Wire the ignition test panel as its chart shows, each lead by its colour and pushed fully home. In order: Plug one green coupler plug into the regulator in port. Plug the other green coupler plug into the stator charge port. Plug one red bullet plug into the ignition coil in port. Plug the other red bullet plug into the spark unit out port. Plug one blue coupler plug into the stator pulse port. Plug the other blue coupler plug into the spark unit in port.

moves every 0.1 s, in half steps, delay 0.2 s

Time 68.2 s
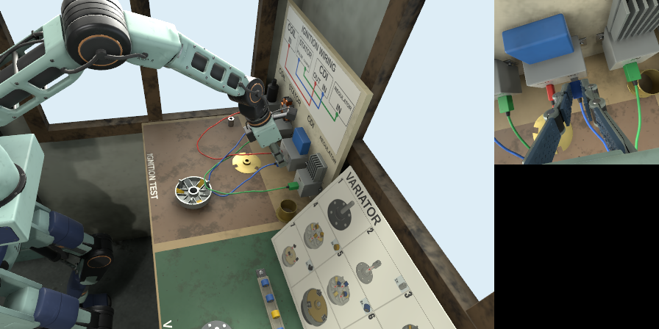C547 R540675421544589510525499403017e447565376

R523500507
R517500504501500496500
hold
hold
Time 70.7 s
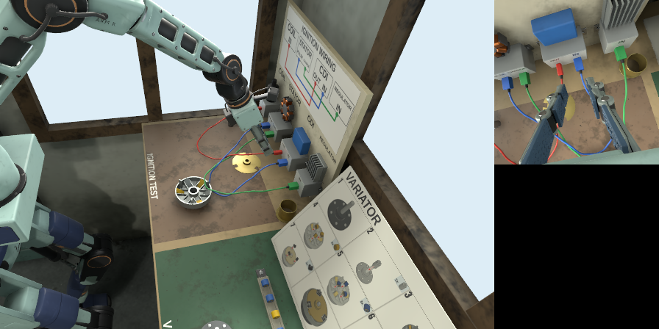C547 R524660421546588511525499403034e434549374

R448476503
R468486504
hold
R498500500
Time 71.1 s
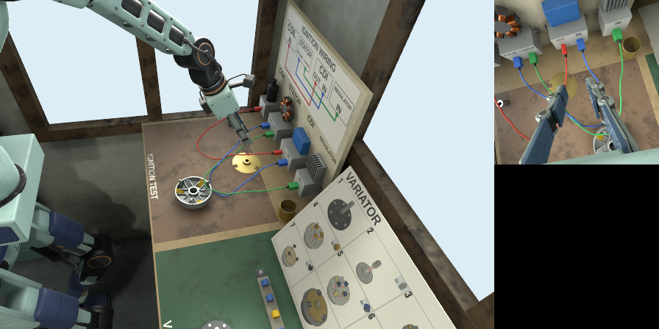C547 R511653421546588511525499403034e421540374

hold
hold
hold
hold
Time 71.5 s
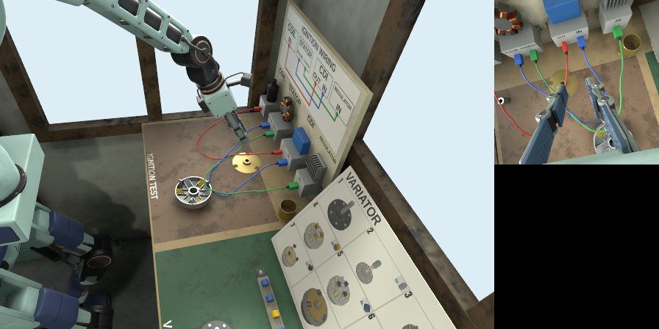C547 R510653421545589511525499403034e420539374

hold
hold
hold
hold
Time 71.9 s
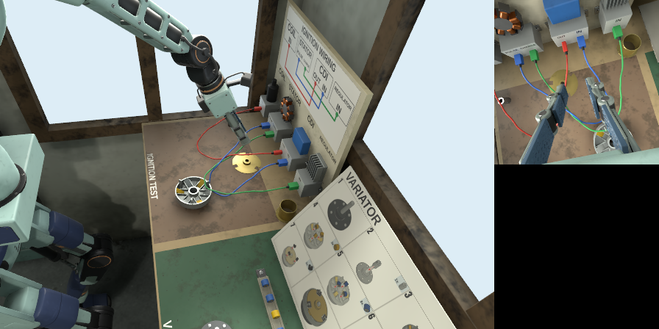C547 R510653421545589511525499403034e420539374

hold
hold
hold
hold
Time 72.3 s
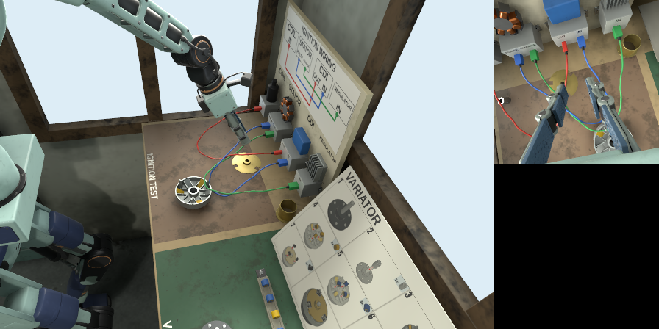C547 R510653421545589511525499403034e420539374

done
